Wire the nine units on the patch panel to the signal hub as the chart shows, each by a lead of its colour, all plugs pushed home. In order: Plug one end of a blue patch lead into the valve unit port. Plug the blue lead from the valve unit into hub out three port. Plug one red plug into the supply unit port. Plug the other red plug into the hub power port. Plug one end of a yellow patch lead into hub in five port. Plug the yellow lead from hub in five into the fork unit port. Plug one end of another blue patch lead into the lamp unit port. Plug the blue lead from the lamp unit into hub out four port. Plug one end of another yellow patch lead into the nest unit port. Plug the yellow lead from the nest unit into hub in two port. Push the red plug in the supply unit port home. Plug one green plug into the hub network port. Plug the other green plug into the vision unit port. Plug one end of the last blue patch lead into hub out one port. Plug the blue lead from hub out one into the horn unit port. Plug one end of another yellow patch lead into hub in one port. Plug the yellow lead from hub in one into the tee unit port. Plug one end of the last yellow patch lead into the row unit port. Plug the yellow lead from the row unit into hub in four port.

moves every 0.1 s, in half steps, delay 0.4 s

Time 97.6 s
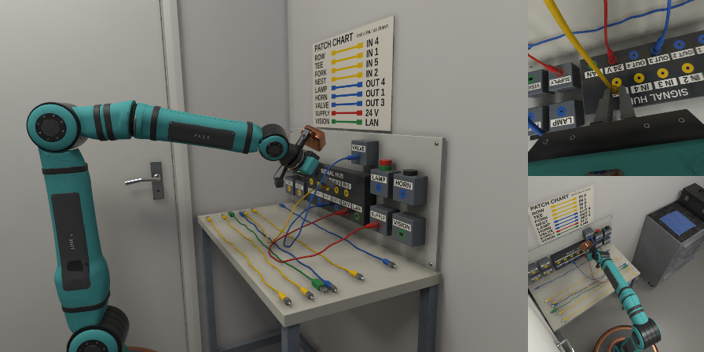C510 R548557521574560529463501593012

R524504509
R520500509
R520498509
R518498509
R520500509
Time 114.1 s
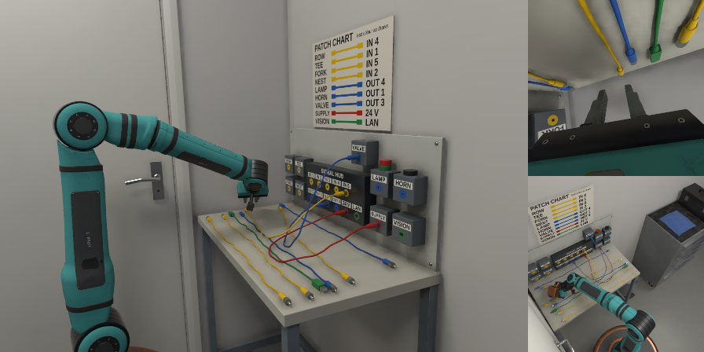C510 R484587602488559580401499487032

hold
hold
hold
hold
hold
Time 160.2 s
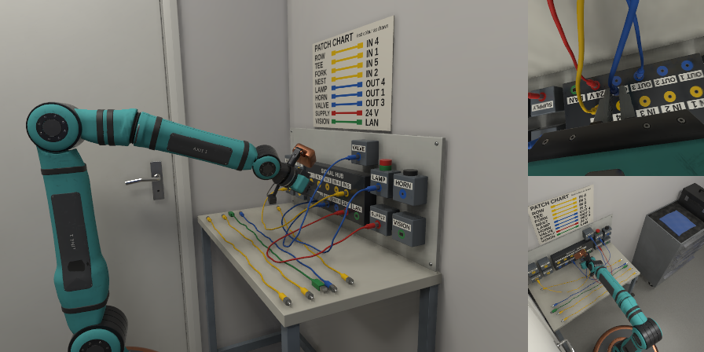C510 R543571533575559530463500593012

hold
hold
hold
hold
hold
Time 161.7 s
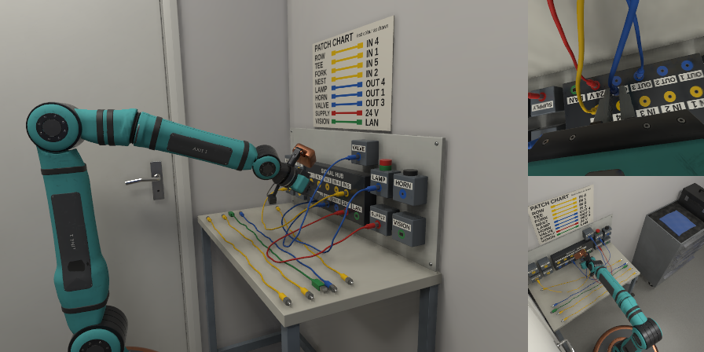C510 R543571533575559530463500593012

hold
hold
hold
hold
hold
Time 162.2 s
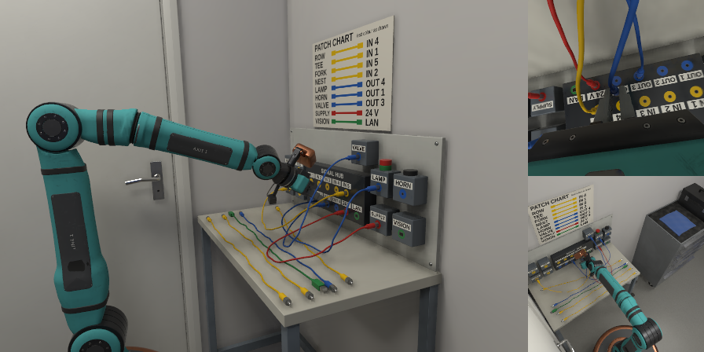C510 R543571533575559530463500593012

hold
hold
hold
hold
hold
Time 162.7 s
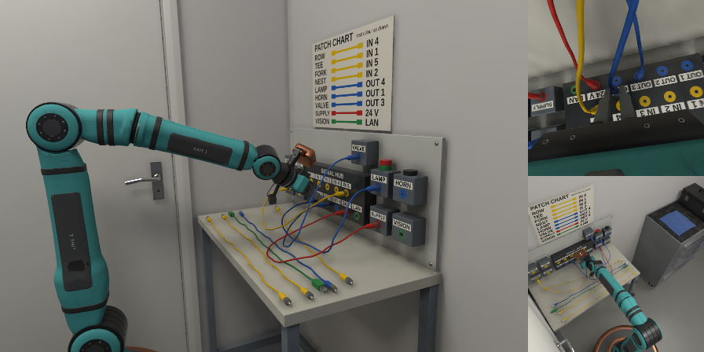C510 R543571533575559530463500593012

hold
hold
hold
hold
hold
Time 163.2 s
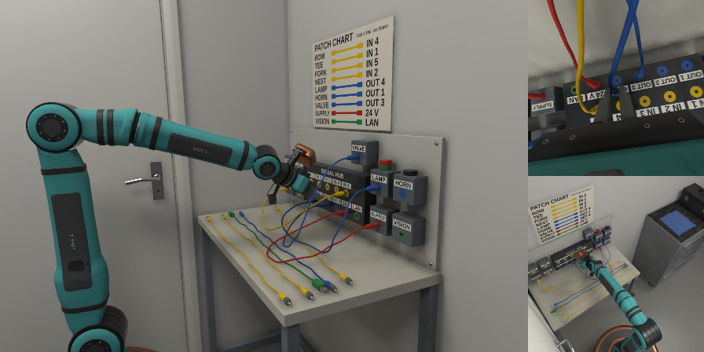C510 R543571533575559530463500593012

hold
hold
hold
hold
hold
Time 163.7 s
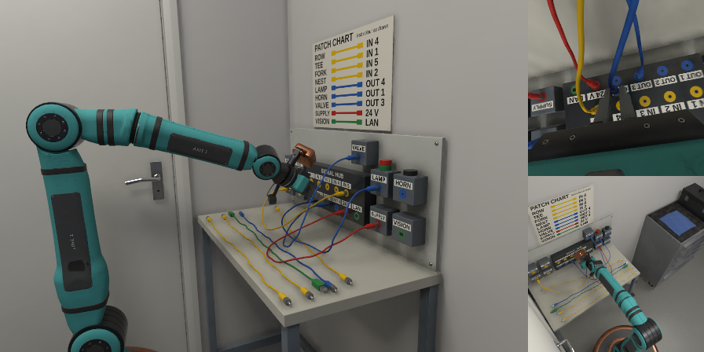C510 R543571533575559530463500593012

hold
hold
hold
hold
hold
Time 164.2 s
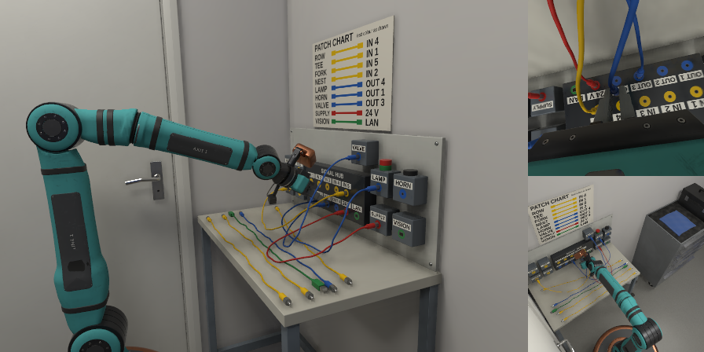C510 R543571533575559530463500593012

hold
hold
hold
hold
hold
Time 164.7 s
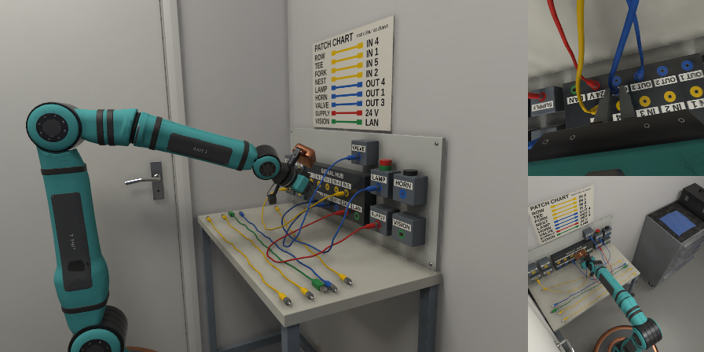C510 R543571533575559530463500593012

hold
hold
hold
hold
hold
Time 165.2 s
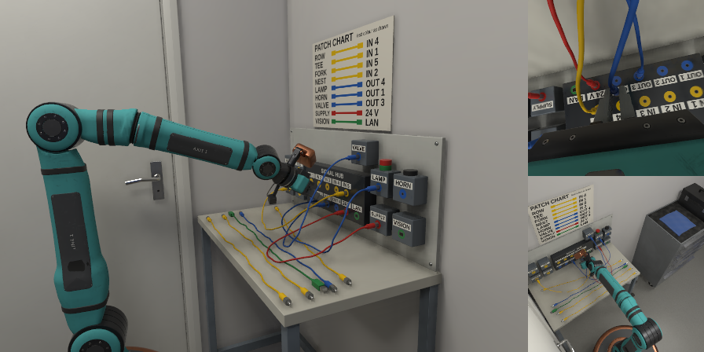C510 R543571533575559530463500593012

hold
hold
hold
hold
hold
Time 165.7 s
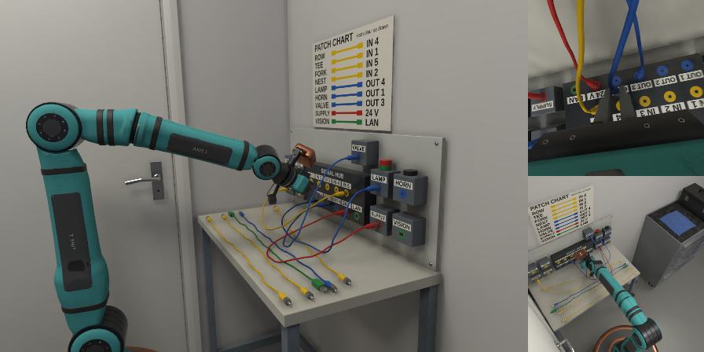C510 R543571533575559530463500593012

hold
hold
hold
hold
hold
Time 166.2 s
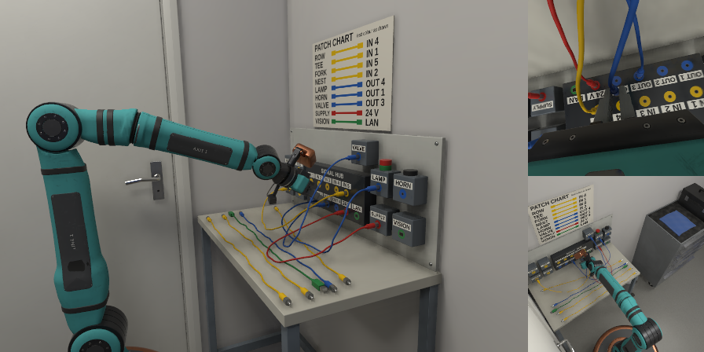C510 R543571533575559530463500593012

hold
hold
hold
hold
hold
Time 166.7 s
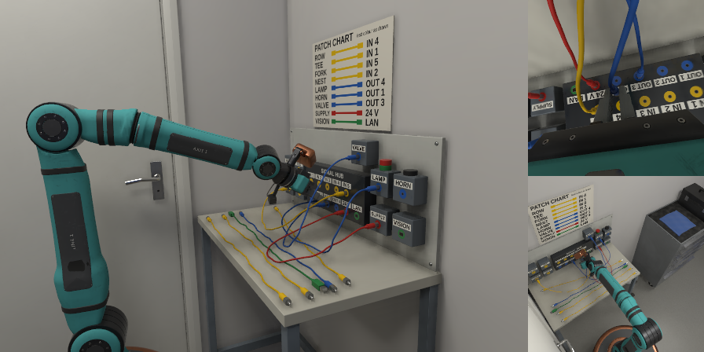C510 R543571533575559530463500593012

hold
hold
hold
hold
hold
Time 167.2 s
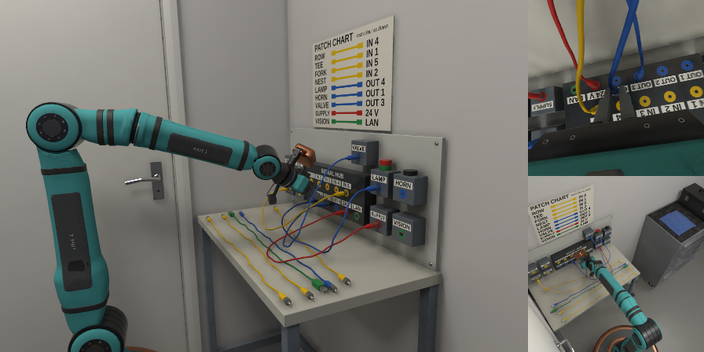C510 R543571533575559530463500593012

hold
hold
hold
hold
hold
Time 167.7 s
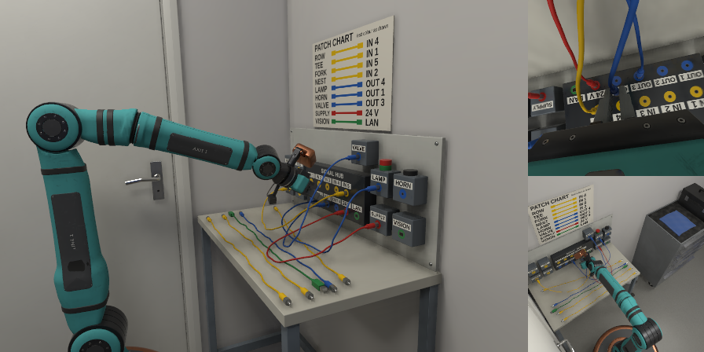C510 R543571533575559530463500593012

hold
hold
hold
hold
hold
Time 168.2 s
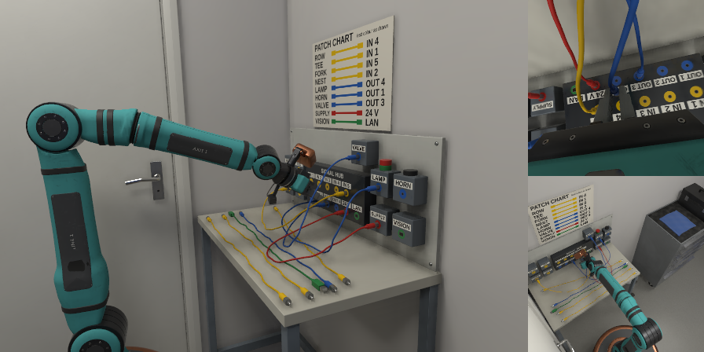C510 R543571533575559530463500593012

hold
hold
hold
hold
hold
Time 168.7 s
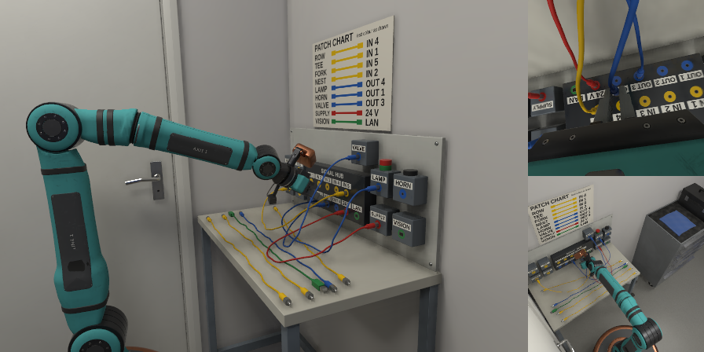C510 R543571533575559530463500593012

hold
hold
hold
hold
hold
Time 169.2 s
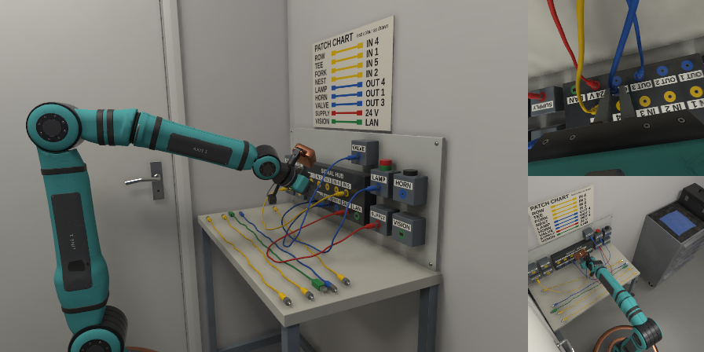C510 R543571533575559530463500593012

hold
hold
hold
hold
hold
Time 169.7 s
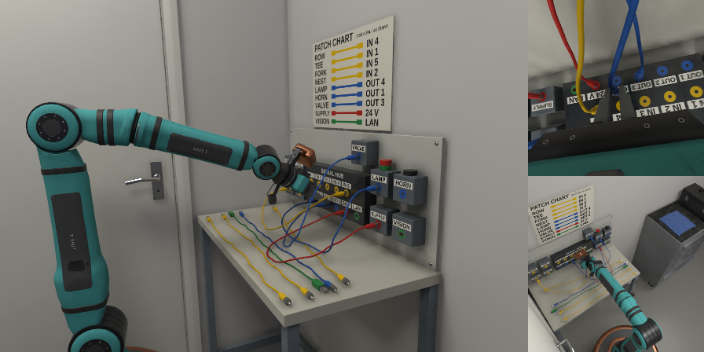C510 R543571533575559530463500593012

hold
hold
hold
R508516502500500502500
R518534507498500504500
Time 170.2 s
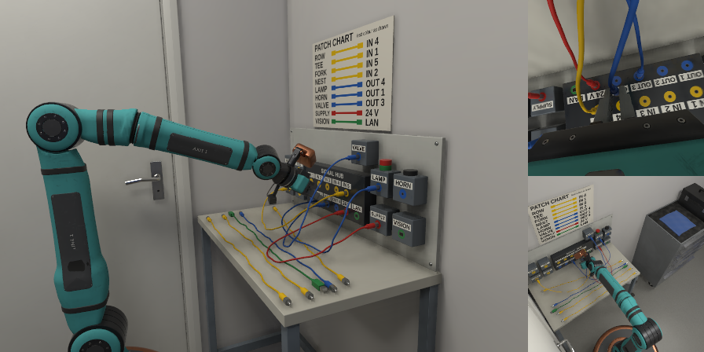C510 R543571533575559530463500593012

R528546509498500506500
R529544511
R529532511
R526518509
R524508509
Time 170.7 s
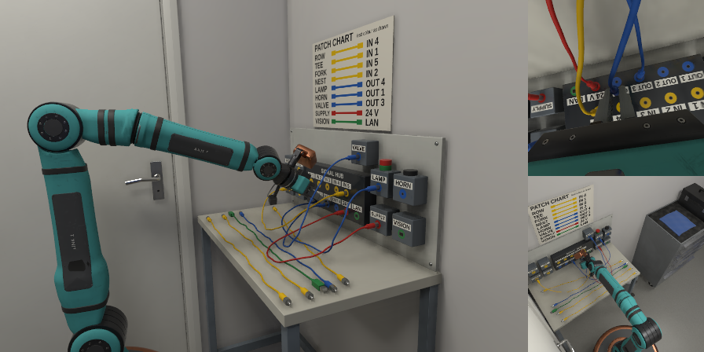C510 R544574534575560530463500593012

R522502509
R520498509
R520496507500500500500
R520496507
R520498507
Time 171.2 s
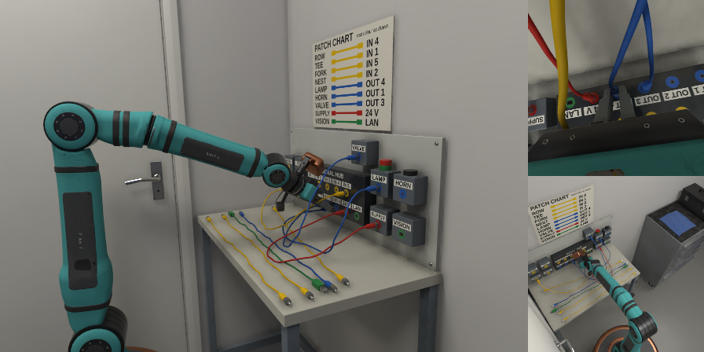C510 R550579536574561529463500593012

R518498507
hold
hold
hold
hold
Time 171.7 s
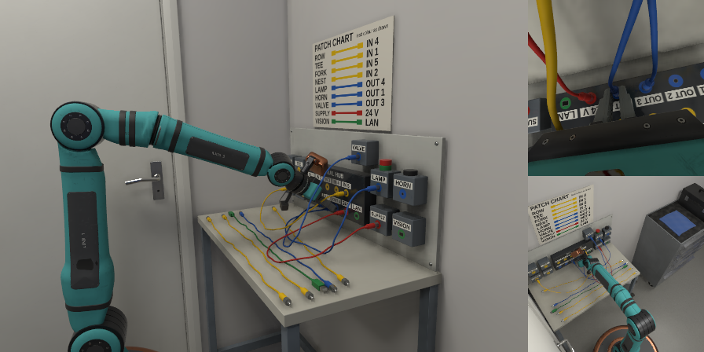C510 R553579537573562529463500593012

hold
hold
R508498502
R504498500
R498498498
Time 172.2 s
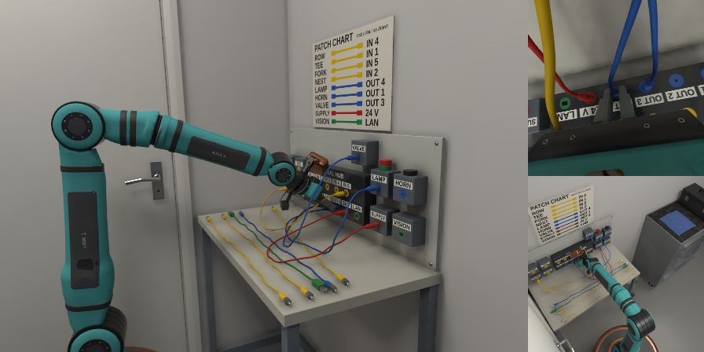C510 R553579537573562529463500593012

R496498498
hold
R496496498
hold
hold
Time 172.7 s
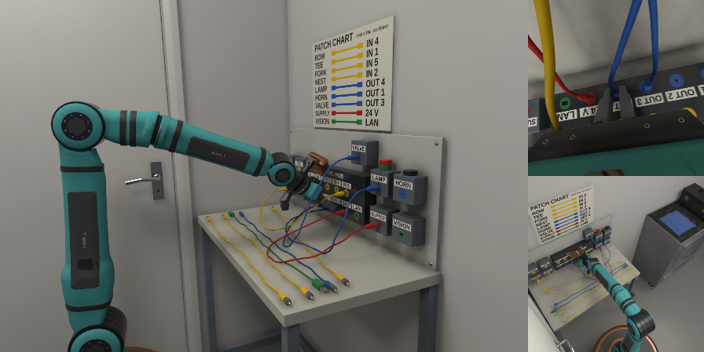C510 R553579537573562529463500593012

hold
hold
hold
hold
hold
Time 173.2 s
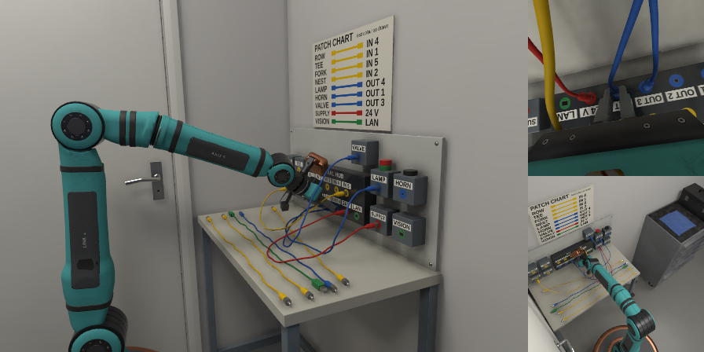C510 R553579537573561529463500593012

hold
hold
hold
hold
hold
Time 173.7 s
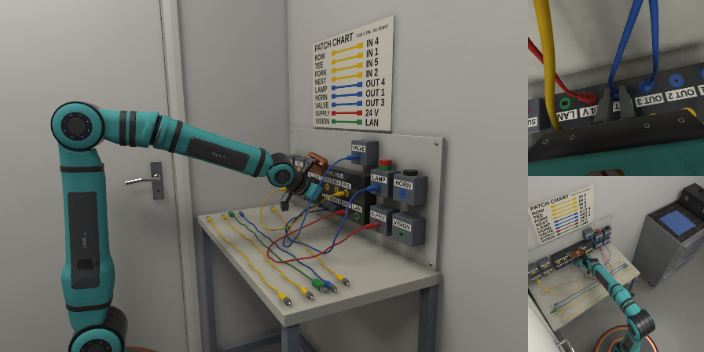C510 R553579537573561530463500593012

hold
hold
hold
hold
hold
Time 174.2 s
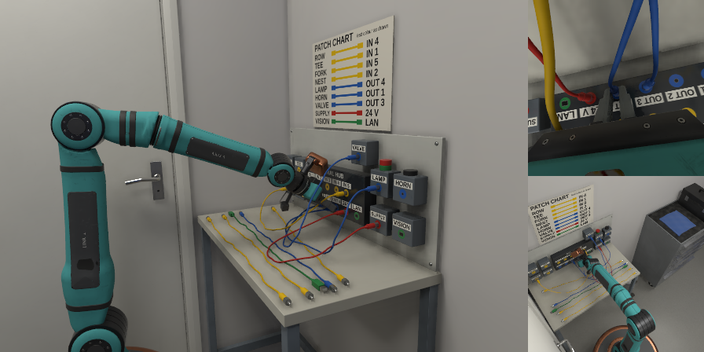C510 R553579537573561530463500593012

hold
hold
hold
hold
hold
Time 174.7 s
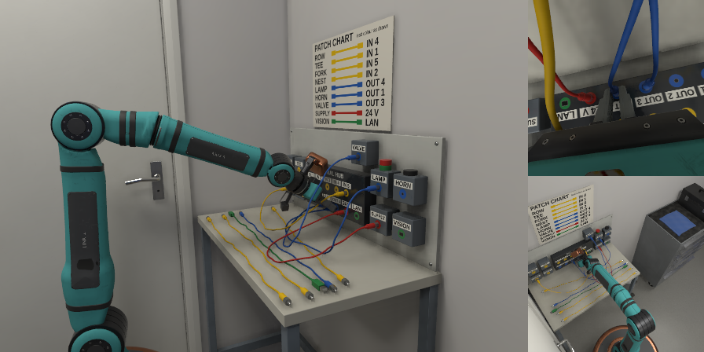C510 R553579537573561530463500593012

hold
hold
hold
hold
hold
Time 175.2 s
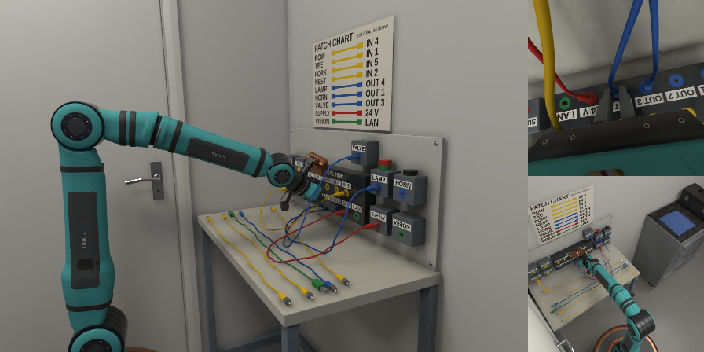C510 R553579537573561530463500593012

hold
hold
hold
hold
hold
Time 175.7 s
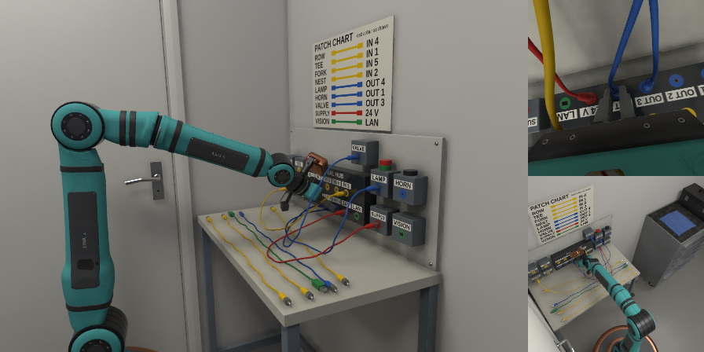C510 R553579537573561530463500593012

hold
hold
hold
hold
hold
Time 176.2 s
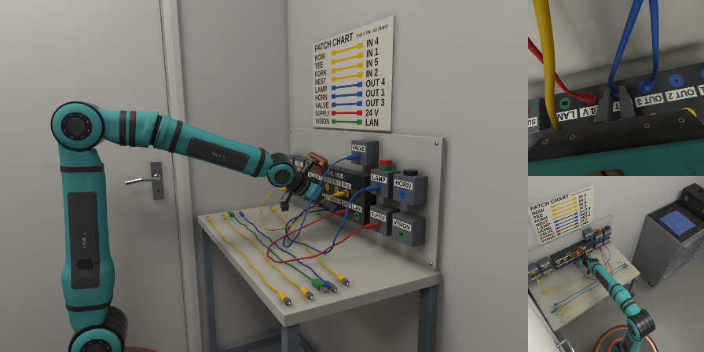C510 R553579537573561530463500593012

hold
hold
hold
hold
hold
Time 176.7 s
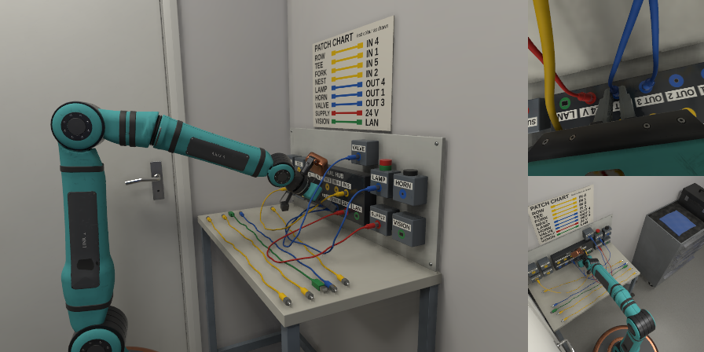C510 R553579537573561530463500593012

hold
hold
hold
hold
hold
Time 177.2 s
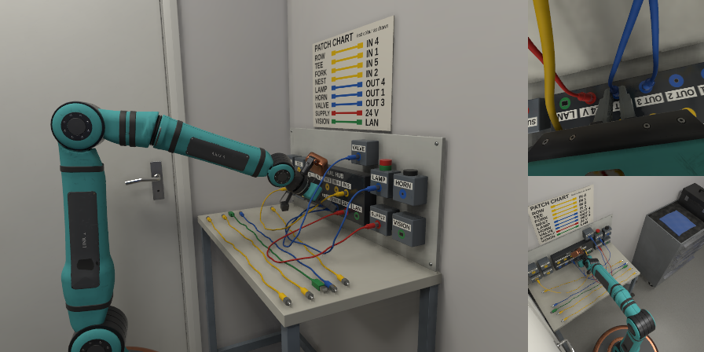C510 R553579537573561530463500593012

hold
hold
hold
hold
hold
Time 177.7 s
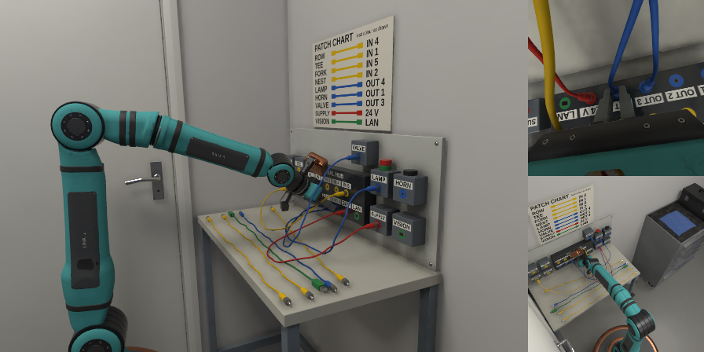C510 R553579537573561530463500593012

hold
hold
hold
hold
hold
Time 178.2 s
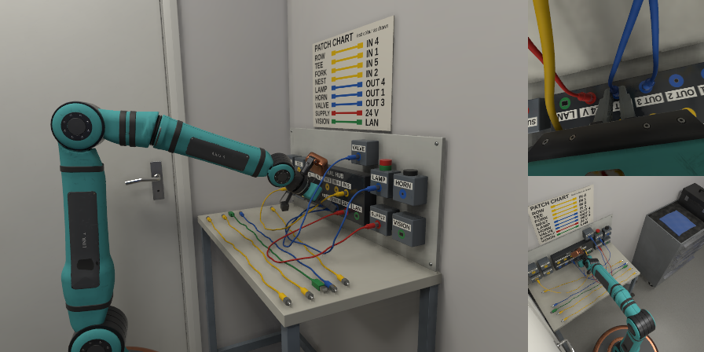C510 R553579537573561530463500593012

hold
hold
hold
hold
hold
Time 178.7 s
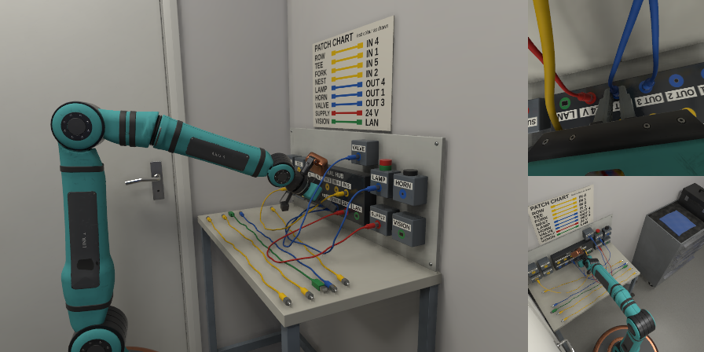C510 R553579537573561530463500593012

hold
hold
hold
hold
hold
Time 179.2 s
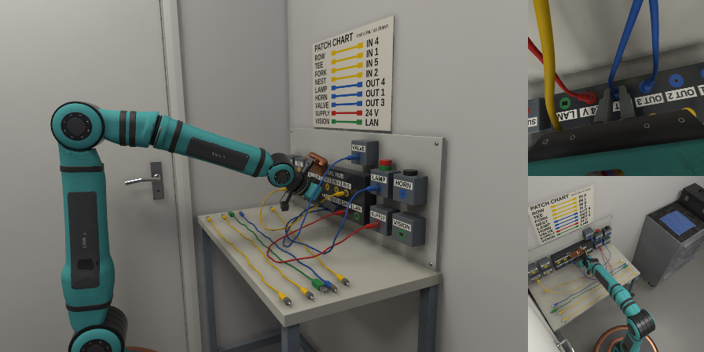C510 R553579537573561530463500593012

hold
hold
hold
hold
hold
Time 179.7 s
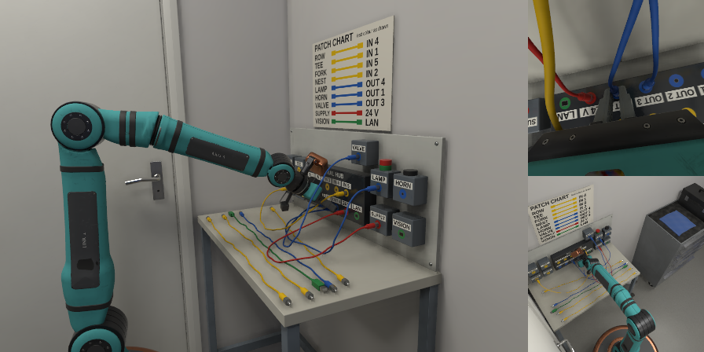C510 R553579537573561530463500593012

hold
hold
hold
hold
hold
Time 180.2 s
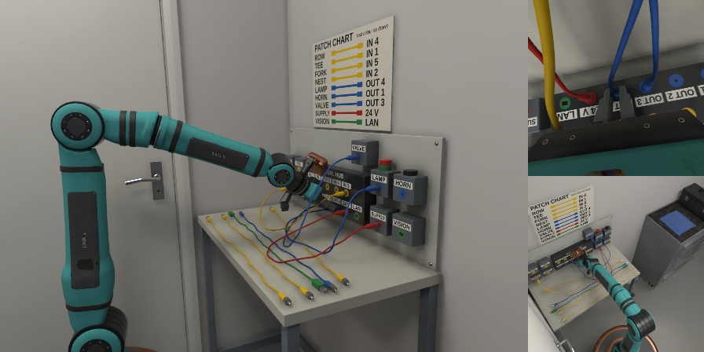C510 R553579537573561530463500593012

hold
hold
hold
hold
hold
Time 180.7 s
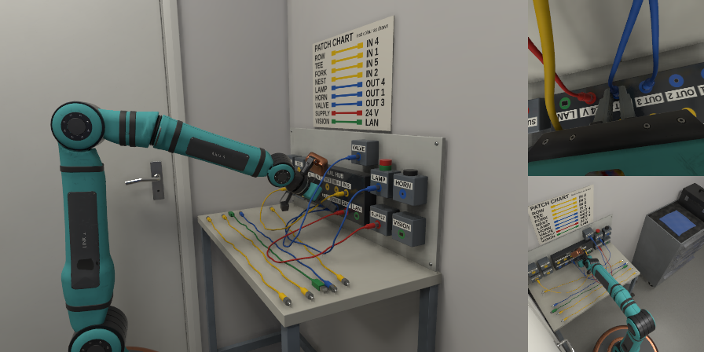C510 R553579537573561530463500593012

hold
hold
hold
hold
hold
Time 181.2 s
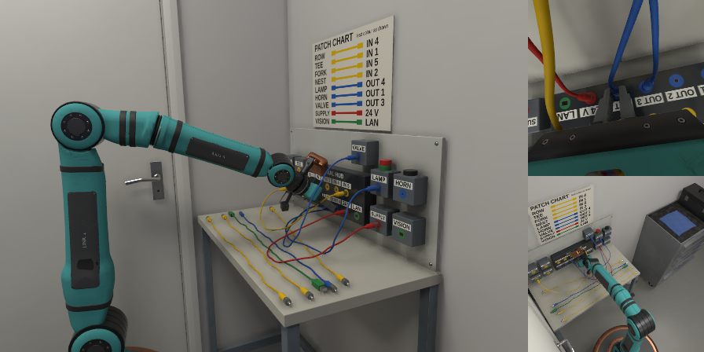C510 R553579537573561530463500593012

hold
hold
hold
hold
hold
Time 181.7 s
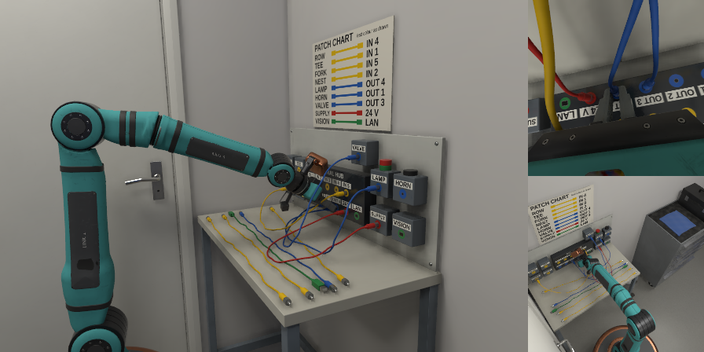C510 R553579537573561530463500593012

hold
hold
hold
hold
hold
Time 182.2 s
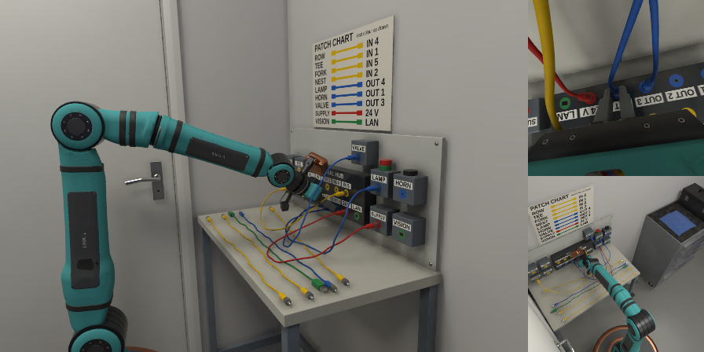C510 R553579537573561530463500593012

hold
hold
hold
hold
hold
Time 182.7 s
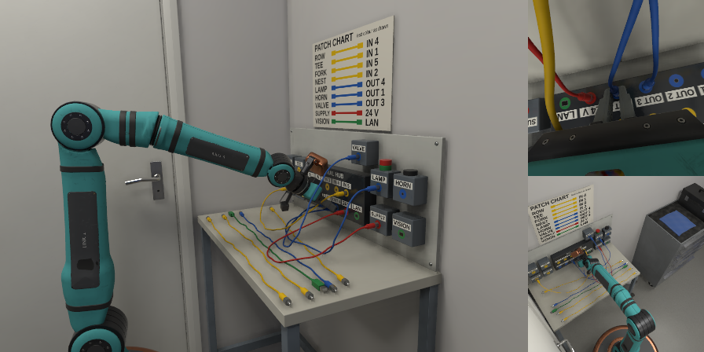C510 R553579537573561530463500593012

hold
hold
hold
hold
hold
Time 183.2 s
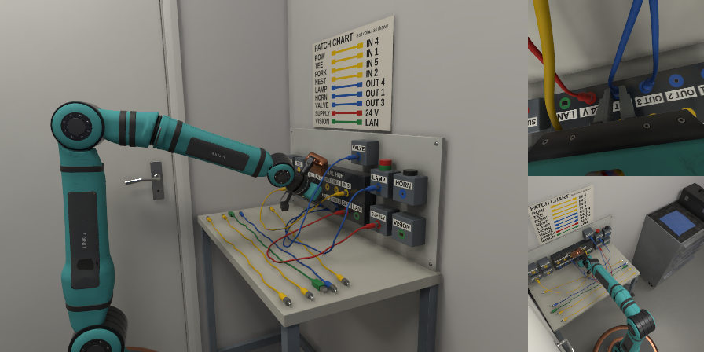C510 R553579537573561530463500593012

hold
hold
hold
hold
hold
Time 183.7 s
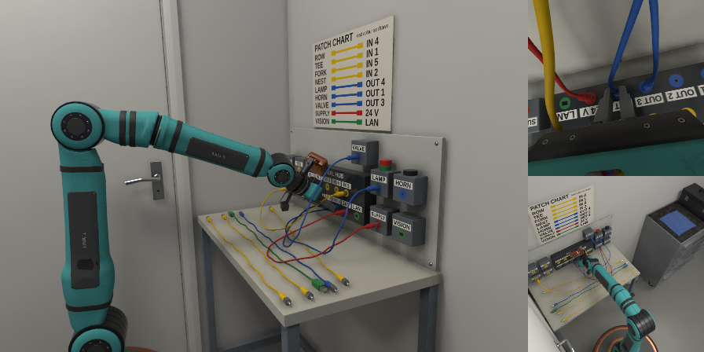C510 R553579537573561530463500593012

hold
hold
hold
hold
hold
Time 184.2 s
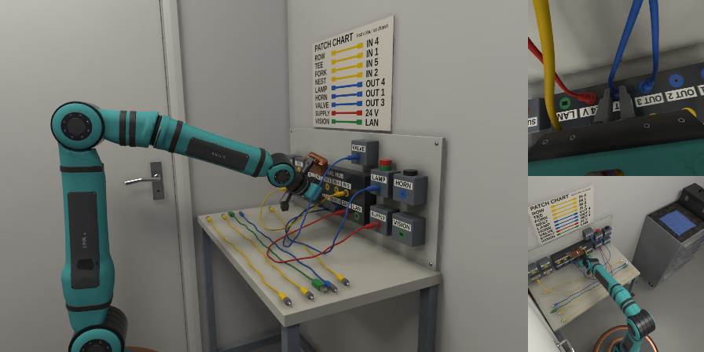C510 R553579537573561530463500593012

hold
hold
hold
hold
hold
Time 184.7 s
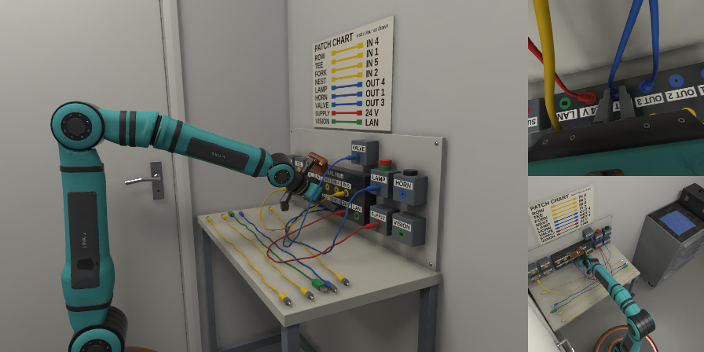C510 R553579537573561530463500593012

hold
hold
hold
hold
hold
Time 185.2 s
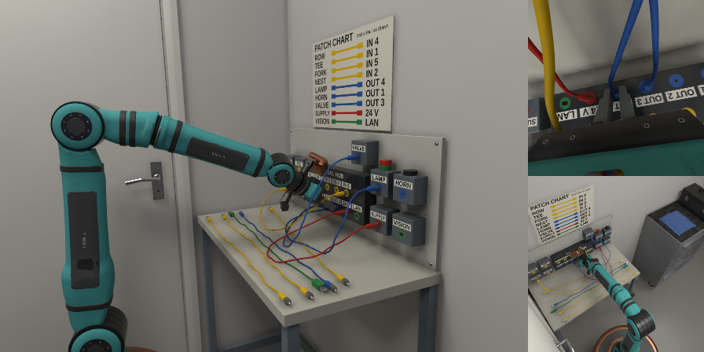C510 R553579537573561530463500593012

hold
hold
hold
hold
hold
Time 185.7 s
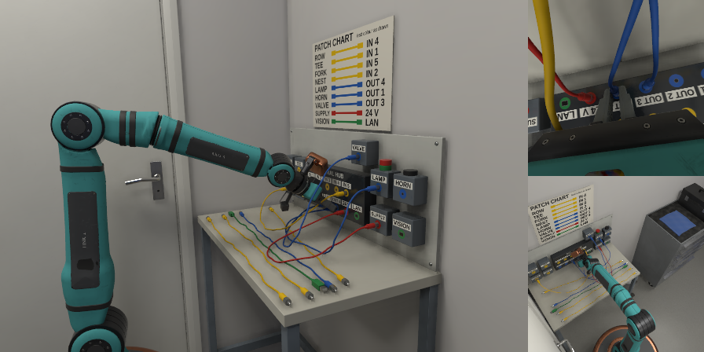C510 R553579537573561530463500593012

hold
hold
hold
hold
hold
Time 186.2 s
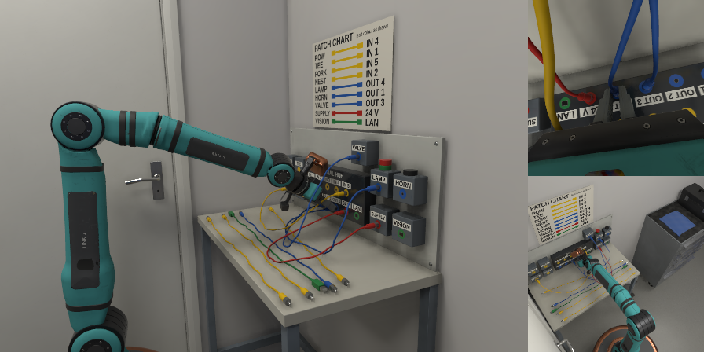C510 R553579537573561530463500593012

hold
hold
hold
hold
hold
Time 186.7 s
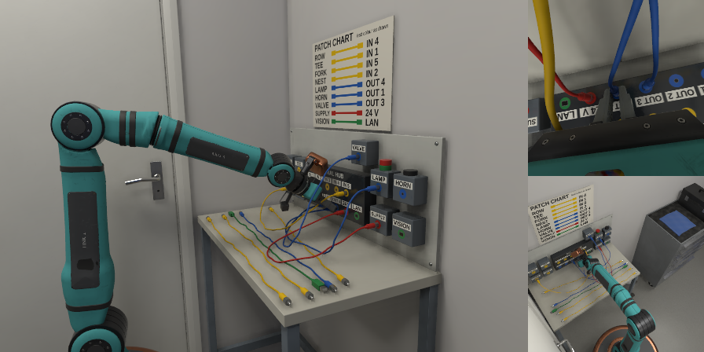C510 R553579537573561530463500593012

hold
hold
hold
hold
hold
